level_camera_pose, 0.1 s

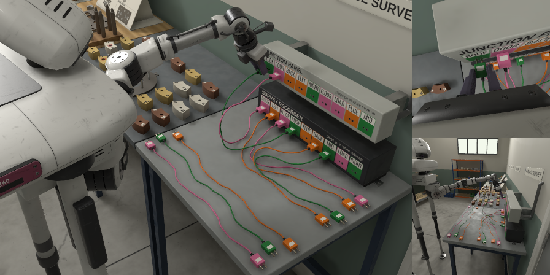R 184 733 1349, 42 86 28, 57 0 -82, 24. Base. Camera 941, 0 60 80, 100 0 0
R546683587542586528557500418024 B500500500

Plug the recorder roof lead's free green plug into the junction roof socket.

R548684589542586529557500418000
